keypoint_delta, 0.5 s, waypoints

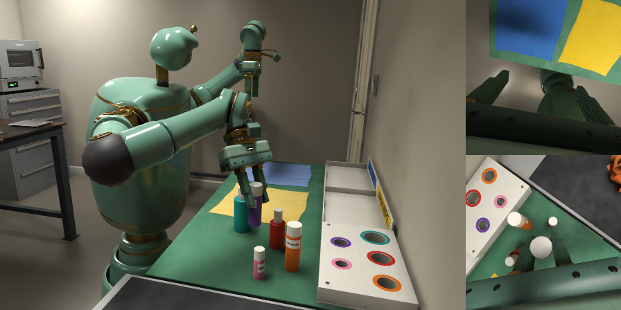R 54 297 678, 27 88 -40, -83 -1 -56, 27. L 69 142 1253, 0 100 0, -27 0 -96, 110. Base. Camera 1316, 0 28 96, 100 -1 0

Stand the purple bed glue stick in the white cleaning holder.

R554464511501501510524501513 L500500500
